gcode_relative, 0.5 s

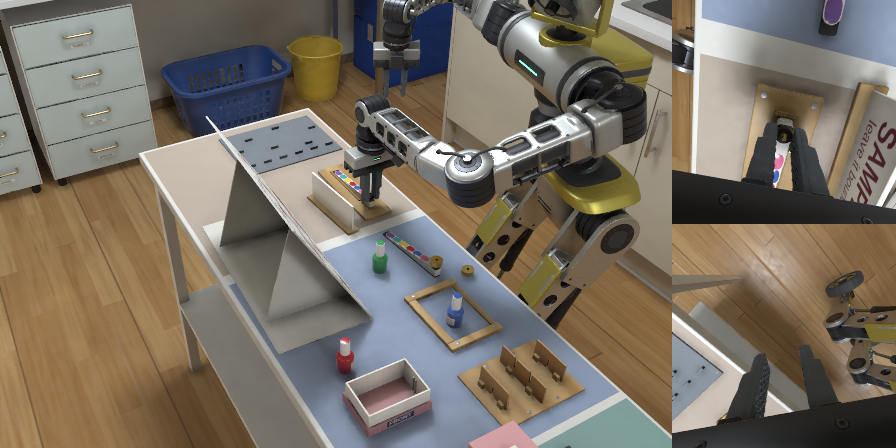R 269 -337 127, 0 0 -100, -95 31 0, 30. L 428 -50 36, 0 0 -100, 98 22 0, 15. Base. Camera 864 1187 950, -22 -76 -61, -96 28 -1

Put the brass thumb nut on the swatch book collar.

T2 G91 G1 X0.0 Y0.1 Z0.8 A0.0 B0.0 C0.0 S37.8
